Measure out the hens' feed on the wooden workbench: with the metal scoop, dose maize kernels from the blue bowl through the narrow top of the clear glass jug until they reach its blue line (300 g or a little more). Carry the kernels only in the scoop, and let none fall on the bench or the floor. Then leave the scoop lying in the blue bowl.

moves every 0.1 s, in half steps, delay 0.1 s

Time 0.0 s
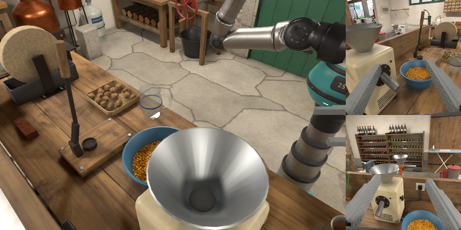C541 R535546414454507412413514547080e548604484 L579589344401510512512497599080e667644343

hold
R499506496 L504506504500502500500
R496516490503498500460 L511512509501506501500
R492534480509496497460 L523524516501512504500
R490554469513492496463 L534540528501520507500
R487570457517490498500 L544552535501526510500
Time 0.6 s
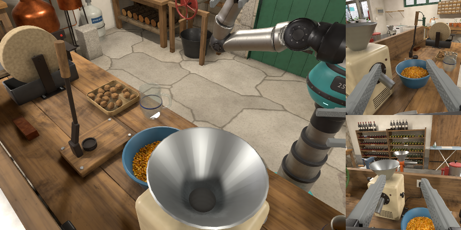C541 R534551411456512411412513546058e548606483 L583593347402508519519497598080e672646346

R483584450520490498500 L551558540501528510500e565528576
R485594449520488498500 L555560542504530510500e558522580
R489596450521488496500 L557562543504530510500e550514574
R495598450523488495500 L554560540501530510500
R497598453523488495500 L550554539501528510500
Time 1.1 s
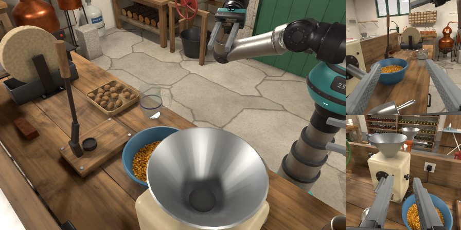C541 R530579396468532411407508536034e552619480 L599611359412496547547499588080e691653369

R501600458521488496500 L539542530501522507500
R507600461521488496500 L523528519501514504500
R515600464524486497500 L512514510500508503500
R520602468524486497500 L504506504500504500500
R526602473523488495500 L501502501
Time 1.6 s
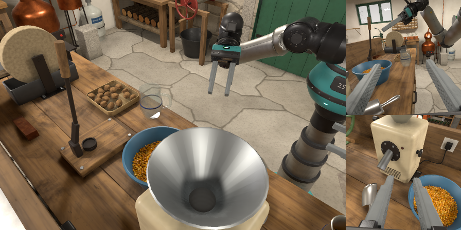C541 R533604386479549416404505526034e555623480 L605617363418492556557500582080e695653375

R533602477523488495500
R540600482523488498500
R544598486523488498500
R547596492523488495500
R550594495523488495500
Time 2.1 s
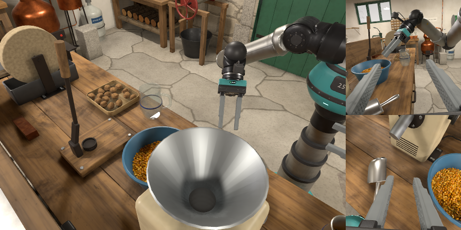C541 R545634380492568428401504515034e559627481 L605617363418492557557500582080e695653375

R554594496521488496500
R555592498520488498500
R550586495519490496500
R541580489516492496500
R530568483510494499500
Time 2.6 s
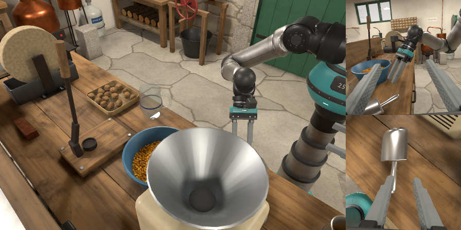C541 R559659378501580441400505505034e562633477 L605617363418492557557500582080e695653375

R516554479506496500500
R508538482
R503524486
R500512492
hold
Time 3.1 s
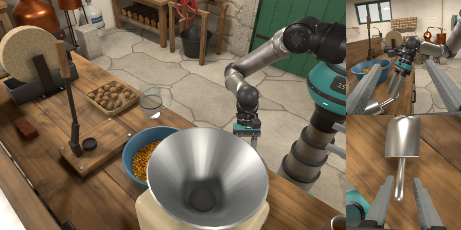C541 R562668374502582443400505503034e565637473 L605617363418492557557500582080e695653375

hold
R500500500
R502506496
R503514489500498500495
R504522480
R507526475500498500500
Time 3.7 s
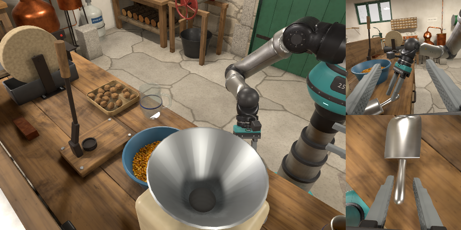C541 R562670373502582443400505503030e565638472 L605617363418492557557500582080e695653375

R504528475
R501524475500500500492
R499520479
R502514482
R499508484
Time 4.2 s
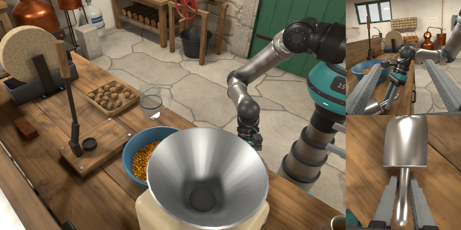C541 R563676366503582443400505502021e567642465 L605617363418492557557500582080e695653375

R499510484
R499510484
R500512486
R502512487499498499479
hold
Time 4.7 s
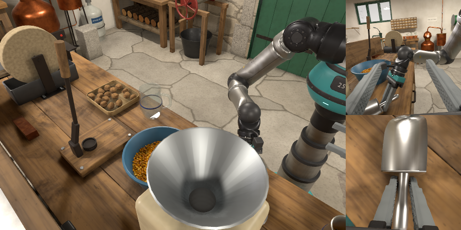C541 R563677364502582443400504502021e567643463 L606617364418492557557500582080e695653375

hold
hold
hold
hold
R501500499
R500486503500502497500
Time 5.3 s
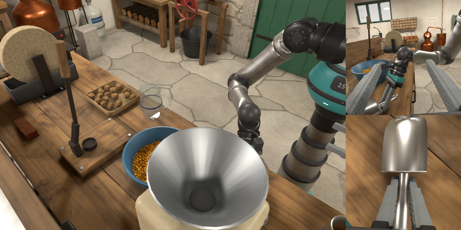C541 R563677363502582442400504502017e567643463 L605617364418492557557500582080e695653375

R495470510500506494500
R489458518500510489500
R484450526502516482500e488488508
R479448533504522475500
R479446539504524472500
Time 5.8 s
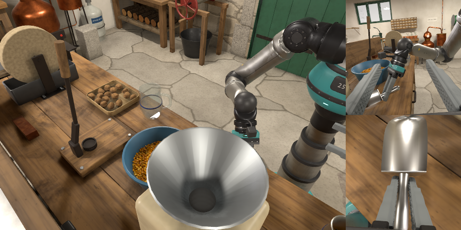C541 R560667368506582443402515512017e564641464 L605617363418492557557500582080e695653375

R477446540504524472500
R479446539504524472500
R477446537504524472500
R476448539504524472500
R476448539504524472500
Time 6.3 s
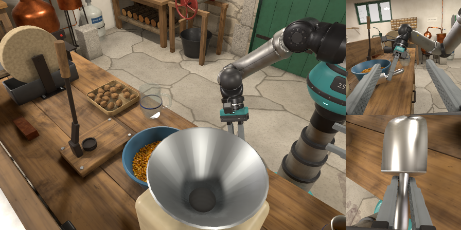C541 R553652379516582444415540534017e560636468 L605617363418492557557500582080e695653375

R477446537504524472500
R478446535502524473500
R475452529504524472500e482470519
R474456519502524470500e477464516
R470460506502526470500
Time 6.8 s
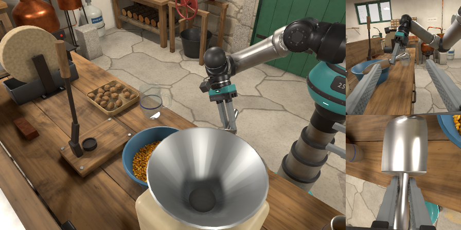C541 R547638388525578443439558554017e556629472 L605617363418492557557500582080e695652375

R468468495504526472500
R466472488504524472500
R467472485502524473500
R465472483502524473500
R465472483502524473500
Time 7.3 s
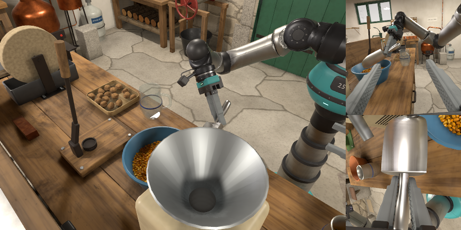C541 R536629385533572439475569568017e548623468 L605617363418492557557500582080e695653375

R464472482504526472500
R467472482504526472500e481478482
R465472483502524473500e481472491
R464472485502524473500e482476487
R464472485504526472500
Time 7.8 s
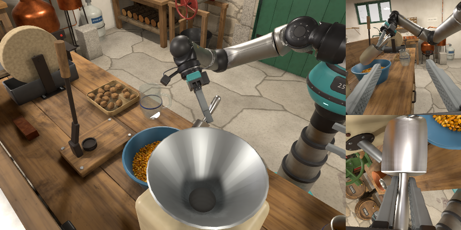C541 R528622381537566434507569572017e544618464 L605617363418492557557500582080e695653375

R467472482504526472500
R465472483502526473500
R462474483502524473500
R464478485502524470500
R464480485502524470500
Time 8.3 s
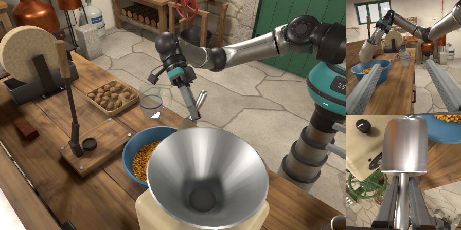C541 R518615376538558428541559569017e540613458 L605617363418492557557500582080e695653375

R462484486502524473500
R461486487504526472500
R462486489504526472500
R462486489504524472500
R461486487502524473500
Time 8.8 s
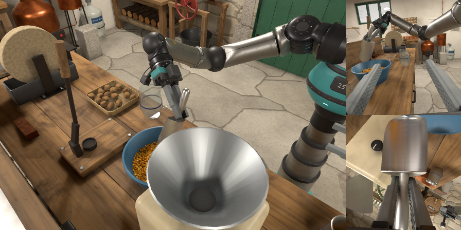C541 R507611372535551421571541558017e538609452 L605617363418492557557500582080e695653375

R461486487502526473500
R461488487504526472500
R461488487504524472500
R461486487504524472500
R462488489504524472500
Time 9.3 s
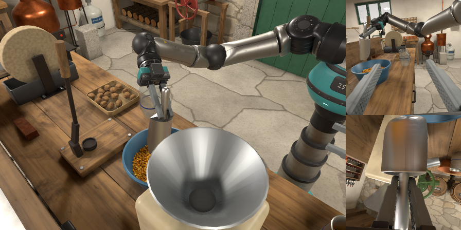C541 R496607368529545416590516540017e536604446 L605617363418492557557500582080e695653375

R465496489504522475500
R469510488502520479500
R479530489502514485500
R488550492499508490500
R495562491499504496500
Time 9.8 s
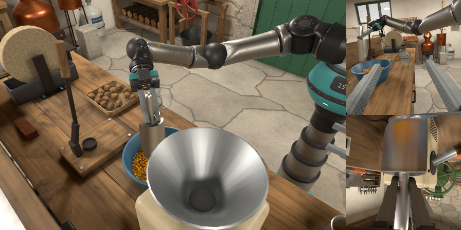C541 R488611365524542413597496524017e535601442 L605617363418492557557500582080e695653375

R499564493499502499500
R502548496
R501528499
R501512499
R501504499
